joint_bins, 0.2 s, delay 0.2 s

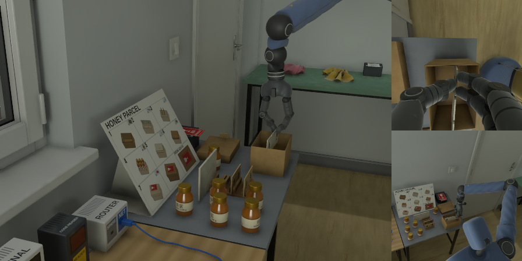R joints 107 39 -123 109 -68 10 -25, 702 -244 134, -9 -1 -100, -100 -3 9, 0, tips 0 -11 176, 15 9 178, -15 9 178. Torso joints 726. Base. Camera 349 1289 661, 38 -86 -33, -91 -41 2

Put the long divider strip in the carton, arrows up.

123 127 126 126 131 123 125 0 128 128 128 128 128 128 128 128 128 127 128 128 128
